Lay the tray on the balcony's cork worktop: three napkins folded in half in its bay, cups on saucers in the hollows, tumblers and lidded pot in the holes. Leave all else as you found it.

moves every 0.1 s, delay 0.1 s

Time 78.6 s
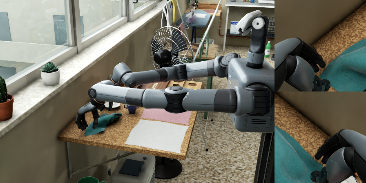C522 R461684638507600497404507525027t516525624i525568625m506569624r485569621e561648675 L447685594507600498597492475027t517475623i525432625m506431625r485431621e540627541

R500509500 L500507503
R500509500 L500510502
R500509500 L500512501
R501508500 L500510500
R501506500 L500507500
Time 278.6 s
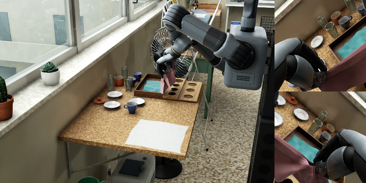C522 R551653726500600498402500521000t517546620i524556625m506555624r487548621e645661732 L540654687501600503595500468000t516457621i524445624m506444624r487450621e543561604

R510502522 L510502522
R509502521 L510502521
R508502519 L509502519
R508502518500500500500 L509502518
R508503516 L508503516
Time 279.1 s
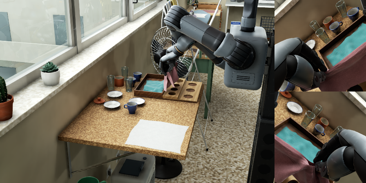C522 R556654738500600498402500521000t517546620i524556625m506555624r487548621e651661732 L545655698501600502595500468000t516457621i524445624m506444624r487450621e546564615

R507505514 L507505514
R507512512 L507511512501500500500e506505516
R506518511499500500500 L506517510
R504520508 L505519508
R501519506 L501518505
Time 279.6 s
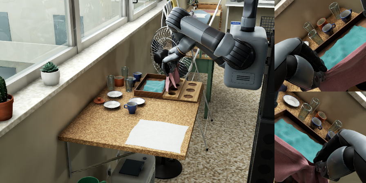C522 R559660745500600496402501521000t517546620i524556625m506555624r487548621e657662729 L549661705501600503595500468000t516457621i524445624m506444624r487450621e548568623

R494515504500501499500 L493515504501500499500
R486511504 L485511504
R478509505500500499500 L479509505500500498500
R475508506500500498500 L476508506499500498500
R476508507500500498500 L476508507
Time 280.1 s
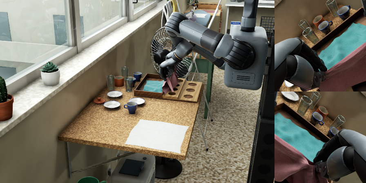C522 R553667748502600496402503522000t517546620i524556625m506555624r487548621e651662731 L542668708504600503595498468000t516457621i524445624m506444624r487450621e546575624

R478509507500500499500 L478509507500500499500
R480510506500500499500 L480509506500500499500
R481510504500500499500 L480509505500500499500
R481510505500500499500 L480510505500500499500
R481510505500500499500 L480511505500500499500
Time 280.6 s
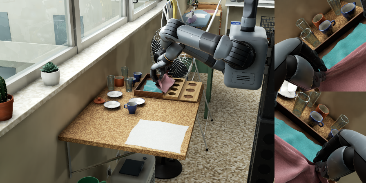C522 R541673751505600495402506521000t517547620i524556625m506555624r487548621e641661734 L530673711506600502595495468000t516457621i524445624m506444624r487450621e544582624

R481511505500500499500 L481512505500500498500
R482511505500500499500 L482511505
R484511504500500499500 L484510505500500499500
R486510503 L487510504
R490507503500500500500m500491495 L490507503
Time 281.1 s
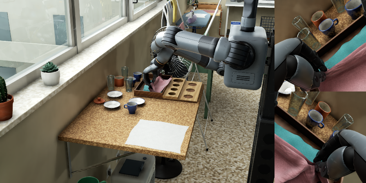C522 R531679754508600495403509521000t517547620i524556625m506555624r487548621e633659735 L521679714509600501595492468000t516457621i524445624m506444624r487450621e544590626

R494505502 L493505501500500500500
R497502501 L497502501
hold
hold
hold
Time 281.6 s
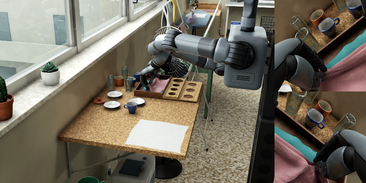C522 R529681755508600495403509521000t517547620i524556625m506555624r487548621e631659735 L518681715509600501594492468000t516457621i524445624m506444624r487450621e544592626

hold
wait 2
R499500500 L499501500
R497501500500501499500 L497502500499500500500
R494502501 L495503501
R493503502 L493503502
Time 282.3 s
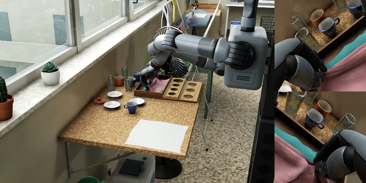C522 R528681755508600495403509522000t517547620i524556625m506555624r487548621e630659735 L518682715509600500594491468000t516457621i524445624m506444624r487450621e544593627

R493504502 L493504502
R494504501 L494504502
R494504501 L495504501
R494504501501500501500 L495504501
R495504502 L495505501500500501500
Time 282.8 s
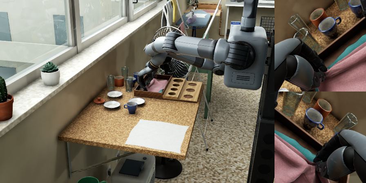C522 R524683756508600495403509522000t517547620i524556625m506555624r487548621e627659735 L514684716509600500594491468000t516457621i524445624m506444624r487450621e545596628

R496504501500500501500 L495505501
R497503501500500501500 L497503501
L498502501501500501500
R500501500
hold
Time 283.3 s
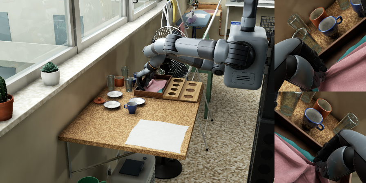C522 R522685756507600495403508522000t517547620i524556625m506555624r487548621e627659734 L512686716508600501595493468000t516457621i524445624m506444624r487450621e545597628

hold
R500500500
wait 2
L501500499t505475488
R501500499t503513493i499486493m500496497r500505500 Lt503484493i499511495m500505498r500496501
Rt501495501i500500498m500505500r499514501 Lt502501500i500499499m500496500r499492500
R501500500t500482503i501510499m500511500r499516500 L501500500t501514502i501490500m500490500r499488500
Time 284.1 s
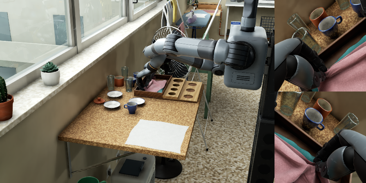C522 R523685756507600495403508522000t517547620i524556625m506555624r487550621e627659734 L512686716508600501595493468000t516457621i524444624m506444624r487448621e545597628

R501499500t500479504i501510500m500512501r499510500 L502500500t501517502i501489500m500490500
R502499500t500482503r499507499 Lt500516502i501490501r499491500
Rt500493501m500503500 L501499499t500507501i500496501m500497501
R501499499i500501500m500502500 L501498499
R501498499 L501498499t500499500
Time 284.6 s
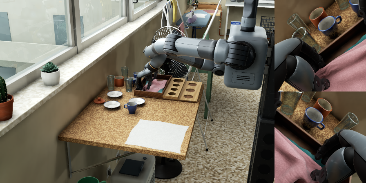C522 R523685756507600495403508522024t517526624i525567625m506566624r486566621e628659734 L513686716508600501595493468025t517474623i525433625m506433624r486434621e545597628

R501496500r500501500 L501497500r500499500
R501493500m500499500 L501494500
R501491499m500499500 L502490500
R501487499 L501486499
R501483500 L501483499
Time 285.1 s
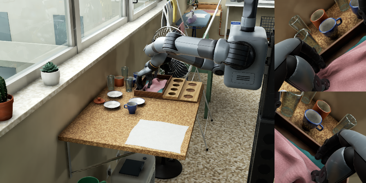C522 R524682756507600495403508522024t517526624i525567625m506566624r486567621e627658735 L514683716508600501595493468023t517473623i525433625m506433625r486433621e544594627

R502478500 L502479499
R502478499 L502478499
R501485499 L502485499
hold
R500500500500500500500
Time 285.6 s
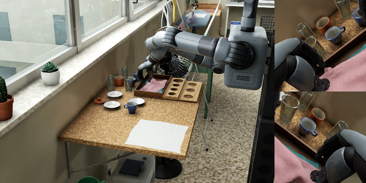C522 R525672755507600495403508522024t517526624i525567625m506566624r486567621e626657737 L515673716508600501595493468023t517473623i525433625m506433625r486433621e544588625

hold
R501500500 L500500500
R504496499500500501500 L503496499500500501500
R508491498500500503500 L507491498500500502500
R513487496501500504500 L512487496501500503500
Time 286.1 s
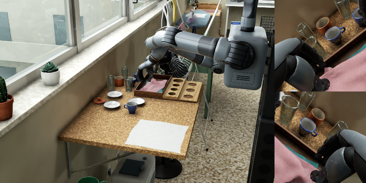C522 R525671755506600495403506522024t517526624i525567625m506566624r486567621e628657737 L515673716507600501595494468023t517473623i525433625m506433625r486433621e544587625

R518485495501500505500 L516484496502500504500
R520485494501500505500 L519485495501500504500
R520486494501500504500 L520486494501500503500
R518489495 L519489495500500503500
R516492496500500501500 L516491496500499502500
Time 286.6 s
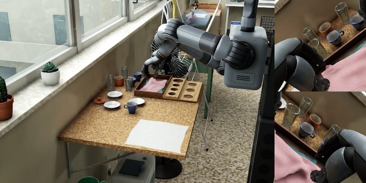C522 R535664753497600497402498522024t517526624i525567625m506566624r486567621e638659735 L524665713500600504595501468023t517473623i525433625m506433625r486433621e545577623

R512494496500500501500 L513495497500500501500
R509496497500500501500 L508496497
L504498498500500500500
R501500499
L500500500
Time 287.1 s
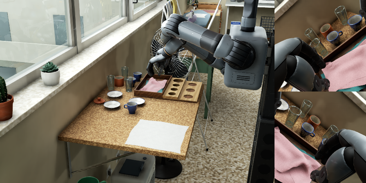C522 R540662751495600498403496522024t517526624i525567625m506566624r486567621e641660734 L529663712498600504595503469023t517473623i525433625m506433625r486433621e546574623

hold
Rt500498500i500502500m500503500r500503500
R498502499500498501500t500492500i501508500m500508500r499508500
R495505499500496502500t500487500i501513500m500514500r499512500
R493508499501495504500t500483500i502517500m500516500r499513501
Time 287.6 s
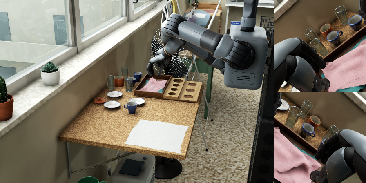C522 R539662751495600497402495520032t517522624i526571625m506571624r485572621e641660734 L529663712498600504595503469023t517473623i525433625m506433625r486433621e546574623

R492510498501494505500t500483500i502516500m500517500r499515501
R492512498501493505500r499512500
R492513498501492505500
R493514498501493505500
R494515498501493506500
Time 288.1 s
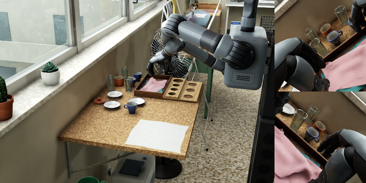C522 R534668750486599498401487507070t517504624i527589625m506590624r484590621e644662732 L529663712498600504595503469023t517473623i525433625m506433625r486433621e546574623

R495515498501494506500
R495516498501494505500
R496517498501494505500
R497517499501495505500
R499516499501497504500
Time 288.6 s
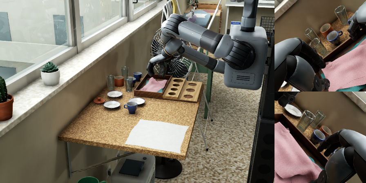C522 R531677749477597498403477495071t517503624i527590625m506591624r484590621e647663729 L529663712498600504595503469023t517473623i525433625m506433625r486433621e546574623

R500514499501498503500
R500511499500498501500
R500507500
R500503500500500500500
R500501500
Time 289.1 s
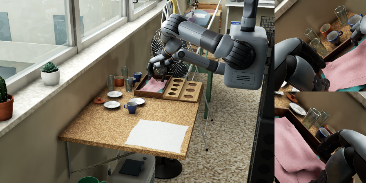C522 R531683749474597497404474492071t517503624i527590625m506591624r484590621e649664728 L529663712498600504595503469023t517473623i525433625m506433625r486433621e546574623

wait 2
R500500500
R500501500
R500502500
R500503500e499502496
hold
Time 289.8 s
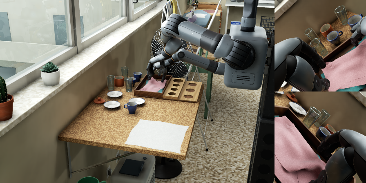C522 R531684749474597498404474492071t517503624i527590625m506591624r484590621e648664727 L529663712498600504595503469023t517473623i525433625m506433625r486433621e546574623

R500502499
hold
R500503500
R500503500
R500499500t499500499
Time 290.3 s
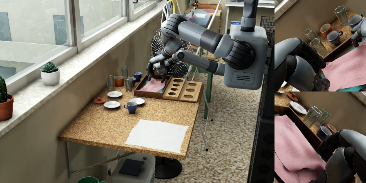C522 R531685749474597498404474492070t517504624i527590625m506591624r484590621e648664727 L529663712498600504595503469023t517473623i525433625m506433625r486433621e546574623

Rt499499499
hold
Rt500499500
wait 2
R501500500
R501501500
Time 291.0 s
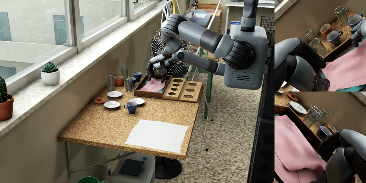C522 R531685749474597497404474492071t517503623i527590625m506591624r484590621e648664727 L529663712498600504595503469023t517473623i525433625m506433625r486433621e546574623

R501501501
R501501502
R502500504
R503500504
R503500504
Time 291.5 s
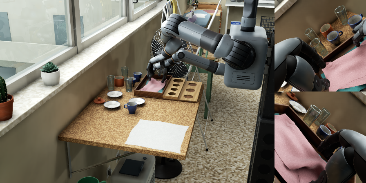C522 R532685751474597497404474492070t517503623i527590625m506591624r484590621e649664727 L529663712498600504595503469023t517473623i525433625m506433625r486433621e546574623

R502500504
R502500504
R502500504
Rt500500501
hold
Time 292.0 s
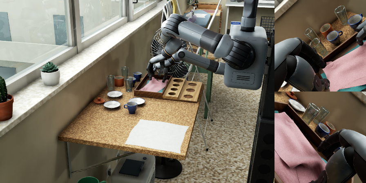C522 R533685753474597497404474492070t517503624i527590625m506591624r484590621e650664728 L529663712498600504595503469023t517473623i525433625m506433625r486433621e546574623

hold
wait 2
Rt500500499
hold
L499501500
L497506501
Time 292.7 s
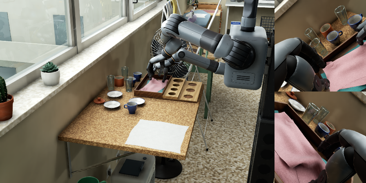C522 R533685753474597498404474492070t517504624i527590625m506591624r484590621e650664728 L529663712498600504595503469023t517473623i525433625m506433625r486433621e546574623

L494512502
L492518504
L490522505500500501500
L491524504
L493524503
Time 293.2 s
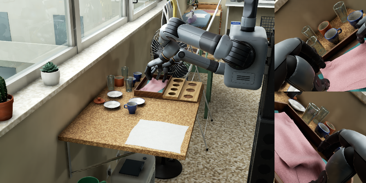C522 R533685753474597498404474492070t517503623i527590625m506591624r484590621e650664728 L525671714498600504595503469023t517473623i525433625m506433625r486433621e546581627

L495525502
L496525501
L497522501
L498518501
L499514500
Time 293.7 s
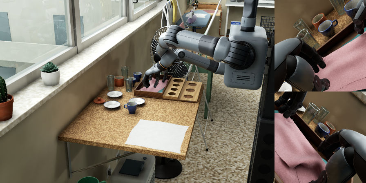C522 R533685753474597498404474492070t517503623i527590625m506591624r484590621e650664728 L523683715498600504595503469023t517473623i525433625m506433625r486433621e546589629

L500509500
L501505500
hold
hold
hold
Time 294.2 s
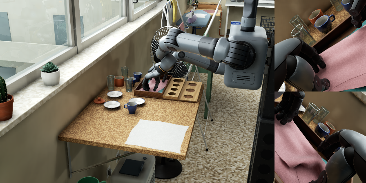C522 R533685753474597497404474492070t517503623i527590625m506591624r484590621e650664728 L523688715498600504595504469023t517473623i525433625m506433625r486433621e547592630

hold
hold
L499499499
hold
L500499500
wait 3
L500501500
L500502500
L500502499
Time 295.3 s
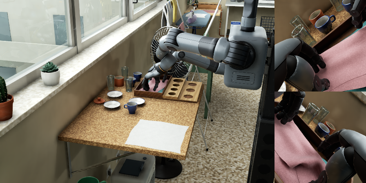C522 R533685753474597497404474492070t517503623i527590625m506591624r484590621e650664728 L522687715497600504595504469023t517473623i525433625m506433625r486433621e547592630

L500502499
L500502500
hold
L500501500
L500501500
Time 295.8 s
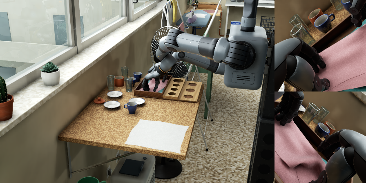C522 R533685753474597498404474492070t517503623i527590625m506591624r484590621e650664728 L522689715498600504595504469023t517473623i525433625m506433625r486433621e547592630

L500501500
hold
hold
R502500502
R503500503
R503499504
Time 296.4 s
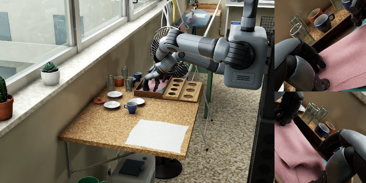C522 R533685753474597498404474492070t517504623i527590625m506591624r484590621e650663728 L522689715498600504595504469023t517473623i525433625m506433625r486433621e547593631

R503499504
R503500504
R503500504
R503500504
R502500504
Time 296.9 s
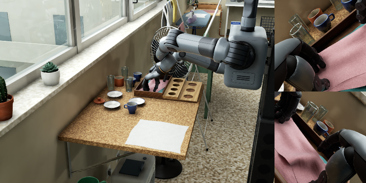C522 R535685755474597498404474492070t517504623i527590625m506591624r484590621e651663729 L522689715498600504595504469023t517473623i525433625m506433625r486433621e547593631

hold
hold
hold
R502500501
R503500502
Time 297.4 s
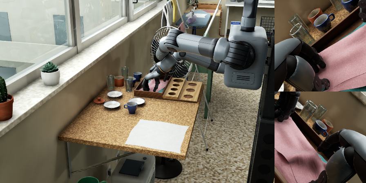C522 R535685756474597497404474492070t517504623i527590625m506591624r484590621e651663729 L522689715498600504595504469023t517473623i525433625m506433625r486433621e547593631

R503501503
R503501503
R503500503
R502500502
hold
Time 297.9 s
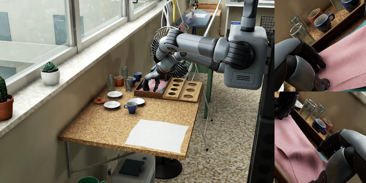C522 R537685758474597498404474492070t517504623i527590625m506591624r484590621e652662729 L522689715498600504595504469023t517473623i525433625m506433625r486433621e547593631

hold
R500499500
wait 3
R500494500 L500494500t500506501i501495500m500495500r500495500
R500488500 L500488500t500511501i501489500m500489500r499489500
R500482500500501500500 L500482499t500516500i501484500m500485500r499488500
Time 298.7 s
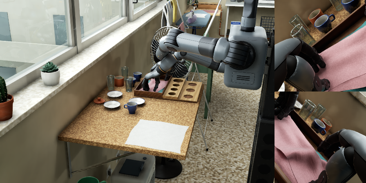C522 R537683758474597497404474492070t517503623i527590625m506591624r484590621e652662730 L522687715497600504595504469032t517477624i526429625m506428625r485429621e546591630

R500479498500502499500 L501479499t500518500i502483500m500484500r499486501
R501479494499505496500 L504478497t500515499i501486499m500486499r499486500
R501481490499509493500 L507479493r499489500
R501482486499511492500 L510479491m500496500
R502482484499511492500 L511480490i500499500
